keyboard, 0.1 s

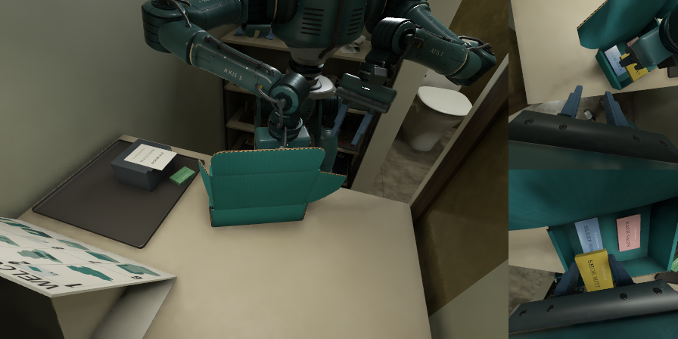R 70 421 460, -2 100 6, -99 -1 -13, 53. L 222 328 492, -25 93 -26, -81 -6 59, 40. Base. Camera 529, 3 67 74, 100 -4 0

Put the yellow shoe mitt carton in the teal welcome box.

R> d1 f16 s5 x10
